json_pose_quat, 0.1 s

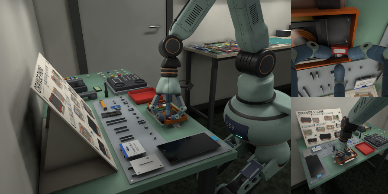R 422 64 24, 16 22 -96, 47 84 27, 29, tips 0 -23 132, 19 12 132, -19 11 132. Base. Camera 739 673 394, -34 -86 -38, -92 38 -4
{"arm": {"position": [0.422, 0.064, 0.024], "rotation": [0.050, 0.254, 0.958, 0.126], "gripper": 0.029, "thumb": [0.000, -0.023, 0.132], "index": [0.019, 0.012, 0.132], "middle": [-0.019, 0.011, 0.132]}, "base": [0.000, 0.000, 0.000]}

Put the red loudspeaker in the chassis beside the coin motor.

{"arm": {"position": [0.422, 0.064, 0.023], "rotation": [0.050, 0.253, 0.958, 0.125], "gripper": 0.031, "thumb": [0.000, -0.024, 0.132], "index": [0.020, 0.013, 0.132], "middle": [-0.020, 0.012, 0.132]}}
